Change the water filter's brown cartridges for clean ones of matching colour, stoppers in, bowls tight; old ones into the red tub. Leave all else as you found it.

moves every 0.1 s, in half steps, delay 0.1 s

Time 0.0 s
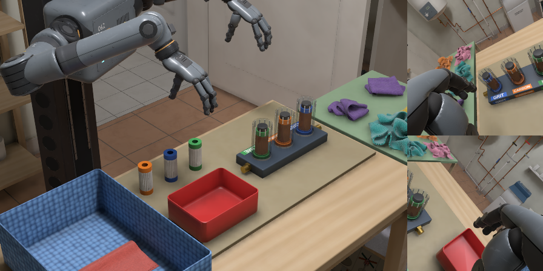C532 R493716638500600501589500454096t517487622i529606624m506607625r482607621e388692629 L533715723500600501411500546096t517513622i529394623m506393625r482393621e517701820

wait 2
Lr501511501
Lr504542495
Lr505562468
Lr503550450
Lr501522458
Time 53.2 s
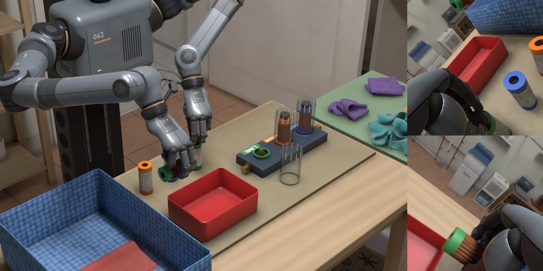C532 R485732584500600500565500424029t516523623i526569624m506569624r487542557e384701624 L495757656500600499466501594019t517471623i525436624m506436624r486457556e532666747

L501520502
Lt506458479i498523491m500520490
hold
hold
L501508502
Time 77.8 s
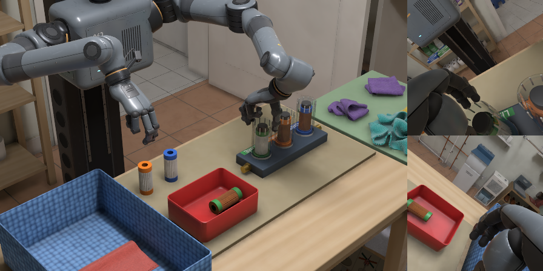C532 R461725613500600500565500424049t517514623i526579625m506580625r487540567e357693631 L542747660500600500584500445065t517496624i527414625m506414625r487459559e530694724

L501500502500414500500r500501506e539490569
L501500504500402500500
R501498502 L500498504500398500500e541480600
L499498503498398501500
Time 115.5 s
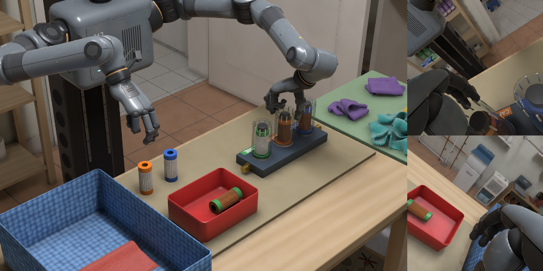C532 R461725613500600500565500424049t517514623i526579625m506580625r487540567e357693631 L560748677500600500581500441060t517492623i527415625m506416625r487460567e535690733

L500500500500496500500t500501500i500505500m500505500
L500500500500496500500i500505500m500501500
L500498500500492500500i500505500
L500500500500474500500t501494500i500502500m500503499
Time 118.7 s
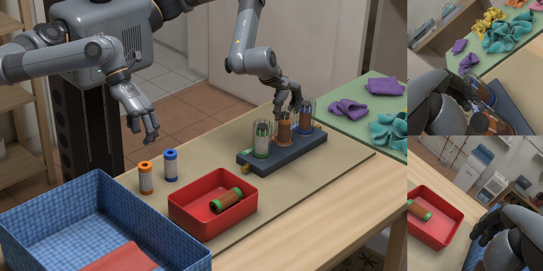C532 R462725613500600500565500424049t517514623i526579625m506580625r487540567e357693631 L561748676500600499436499423050t516488624i526422625m506421624r487458557e533672742

L498494501500458500500
hold
hold
L499494498
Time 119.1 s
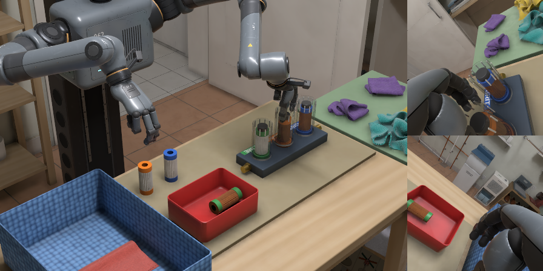C532 R462725613500600500565500424049t517514623i526579625m506580625r487540567e357693631 L561748676500600500466500406050t516488624i526422625m506421624r487458557e531673735

hold
Lt501483498i499509499m500509499r500499500
Lt500493500i500504500m500504500
L498492501t500501500i500499500m500500499r500501500
L498492501m500499499r500501500e493488498
L500492500499502498500t500502500i500499500e490484495
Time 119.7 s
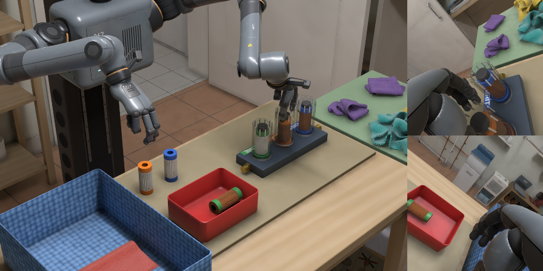C532 R462725613500600500565500424049t517514623i526579625m506580625r487540567e357693631 L561747676500600500466500406052t516489624i527420625m506419625r487458557e531672735

L497494499500520500500t500502500i500498500m500498500e490478502
L498498501500542500500t500505500i501495500m500496500r500500501
L501500502500568500500t501506500i501491500m500493500r500501505
L501502502500588500500t501504500i501493500m500493500r500502506
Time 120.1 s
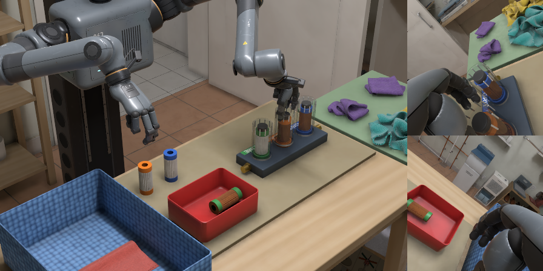C532 R461725613500600500565500424049t517514623i526579625m506580625r487540567e357693631 L560746675500600499451499413059t515492624i527417625m506416625r487458557e529668737

L501502502500598500500i500497500m500497500r500501506
L498500501500600500500r500500505
L498500501498600501500i500501500m500501500
L498500501498600501500e515504595
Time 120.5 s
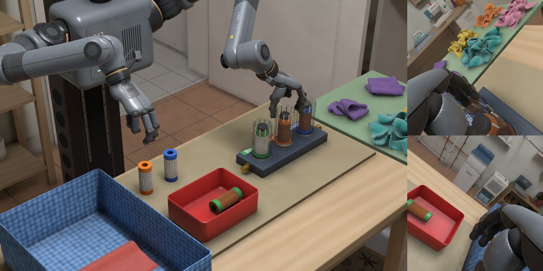C532 R461725613500600500565500424049t517514623i526579625m506580625r487540567e357693631 L561746676500600500406500466069t516496624i527411625m506410625r487460564e533665752

L499500503498600501500t500499500r500500501
L498500501498600501500
L501502502498600501500
L503502501498598501500
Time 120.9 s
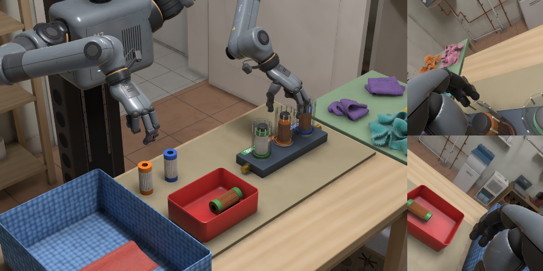C532 R461725613500600500565500424049t517514623i526579625m506580625r487540567e357693631 L560747676500600500409500541068t516495624i527411625m506411625r487460566e536668773

L503500501498586501500
L503498501498574501500
L504500500500568500500
L504502500500566500500
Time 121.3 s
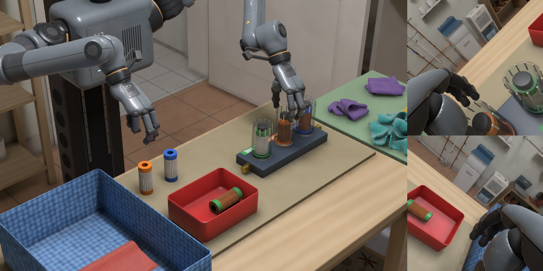C532 R461725613500600500565500424049t517514623i526579625m506580625r487540567e357693631 L560747676500600500454500589068t516495624i527411625m506411625r487460566e536671783

L502502499500566500500e511524496
L500500500500568500500e518540491
L501502504502574499500e523550481
L500500500500584500500e524554463
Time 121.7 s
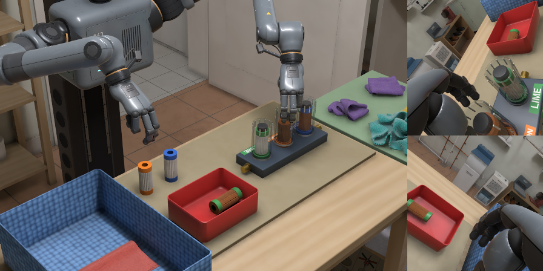C532 R461725613500600500565500424049t517514623i526579625m506580625r487540567e357693631 L561747676500600500503500600067t516495624i527411625m506411625r487460566e538676782

L500500500501592502500
L499500498501598502500
L497502499500600500500
L498502501502602499500e502528399
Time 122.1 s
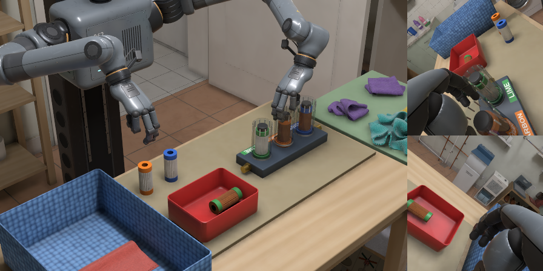C532 R462725613500600500565500424049t517514623i526579625m506580625r487540567e357693631 L561747676500600500565500576067t516495624i527411625m506411625r487460566e542686771

L501502502502602499500
L500500500502602499500
L498504501504602499500e473510395
L500502500503602497500
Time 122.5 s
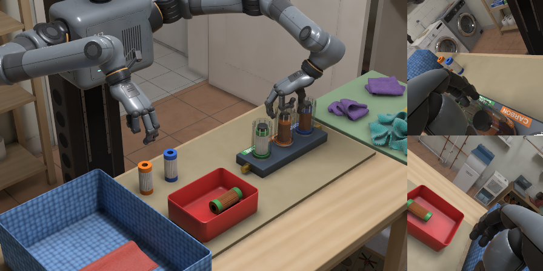C532 R461725613500600500565500424049t517514623i526579625m506580625r487540567e357693631 L560747676499600499600501510067t516495624i527411625m506411625r487460566e541692749

L500498500503592497500e468496427
L499498503503574497500e473476446
L501496504503548497500e479472467
L503498503501520497500
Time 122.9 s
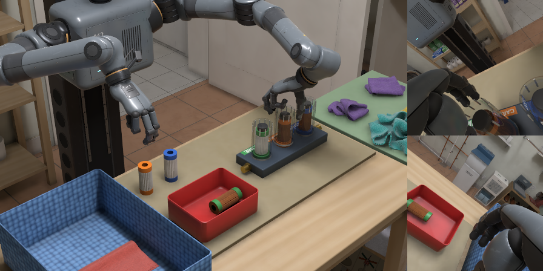C532 R461725613500600500565500424049t517514623i526579625m506580625r487540567e357693631 L560748676499600499584500446067t516495624i527411625m506411625r487460566e535691734

hold
hold
hold
hold
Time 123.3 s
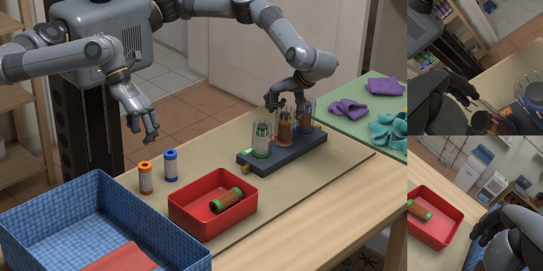C532 R462725613500600500565500424049t517514623i526579625m506580625r487540567e357693631 L560747676500600500579500438067t516495624i527411625m506411625r487460566e534689732

L498498501502496499500t500498500i500502500m500503500
L498500501502492499500t500496500i500504500m500505500
L499502503500492500500m500505500
L499502503500494500500t500496500i500504500m500505500
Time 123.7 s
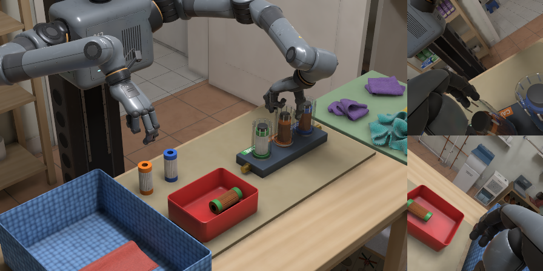C532 R461725613500600500565500424049t517514623i526579625m506580625r487540567e357693631 L560747676500600501581500441063t516493624i527413625m506414625r487460566e534689732

L499500503500496500500t500496500i500504500m500505500
L498500501500496500500t500496500i500504500m500505500
L498500501500494500500t500501500i500504500m500505500
L500500500500492500500i500505500m500499500
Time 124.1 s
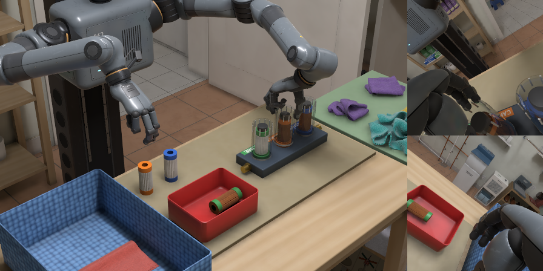C532 R461725613500600500565500424049t517514623i526579625m506580625r487540567e357693631 L560748676500600501583500444055t516490624i527418625m506419625r487460566e535689733

L500500500500474500500i500505500m500499500
L500500500500452500500t501499500i500501500m500501500e511494524
L502500499500426500500t501491499i500504499m500506499r500500499
L502498499498404501500t501483498i499508499m500509498r500500497e524478574
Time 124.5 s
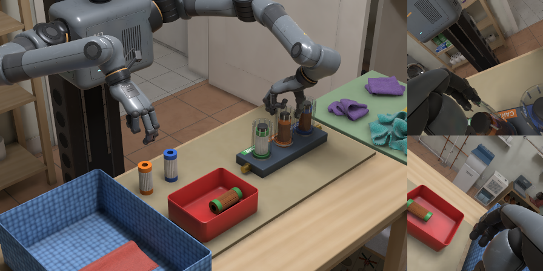C532 R461725613500600500565500424049t517514623i526579625m506580625r487540567e357693631 L560748677500600501593500462055t516491624i526421625m506419625r487460566e536689736

L500498500498394501500t501479497i499511498m500511497
L500498500500392500500r500500497
L500498500500392500500r500500497e508464606
L503496501497392499500t502481498r500500497
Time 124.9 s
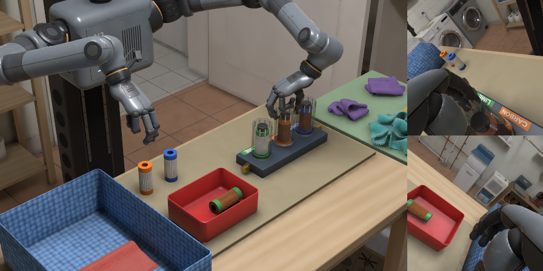C532 R461725613500600500565500424049t517514623i526579625m506580625r487540567e357693631 L560748676500600501596500527050t516488623i526421625m506421624r487460564e541684755

L503496501497394499500r500500497
L503498501499398498500r500500497e481460578
L503498501499412498500
L501498502497426499500i499511499r500499498
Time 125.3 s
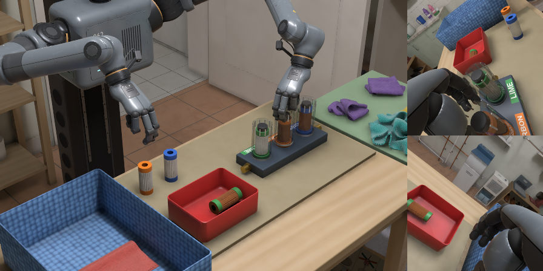C532 R461725613500600500565500424049t517514623i526579625m506580625r487540567e357693631 L560748676500600501547499588050t516487623i526421624m506421624r487460560e539675774

L501498502497434499500e482466526
L501498502500438500500
L501498502500440500500r500499499e490486512
L498498501499440498500e500510517
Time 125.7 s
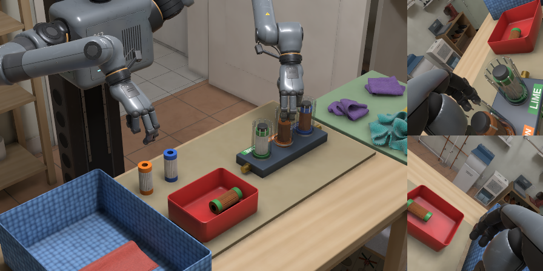C532 R461725613500600500565500424049t517514623i526579625m506580625r487540567e357693631 L560748676499600500487499599050t517487624i526421625m506421624r487459558e535668780

L498498501499438498500e508524514
L500498500499426498500e513530501
L501498502501414497500
L500498500501404497500
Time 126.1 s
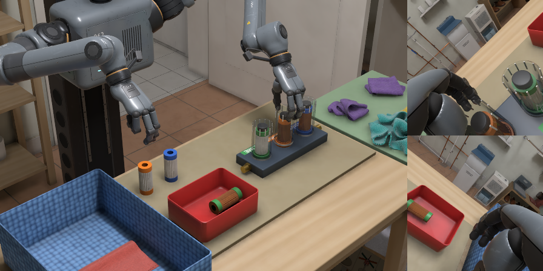C532 R462725613500600500565500424049t517514623i526579625m506580625r487540567e357693631 L560748676499600500441499581050t516487624i526421625m506421624r487458557e536672782

L500498500501396497500
L501498502502392499500
L501498502502392499500e494486401
L500498500501392497500
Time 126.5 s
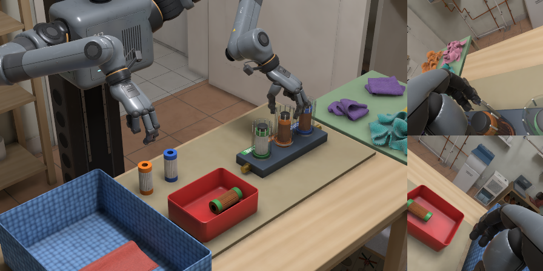C532 R462725613500600500565500424049t517514623i526579625m506580625r487540567e357693631 L560747676499600499402499518050t517487624i526421625m506421624r487458557e538672769

L500496500504392499500e483496399
L500496500502392499500e475496402
L500496500502394499500
L500494500502408499500
